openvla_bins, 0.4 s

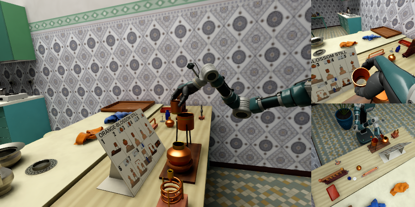R 106 0 909, -48 87 -8, -45 -16 88, 48, tips 15 13 124, 24 75 125, 6 76 125, -10 42 56, -22 42 51. Base. Camera 502, -7 -97 -22

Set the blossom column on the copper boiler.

124 177 70 127 97 121 89 129 128 128 128 128 128 128 128 128 128 129 127 128 128 128 128 128 128
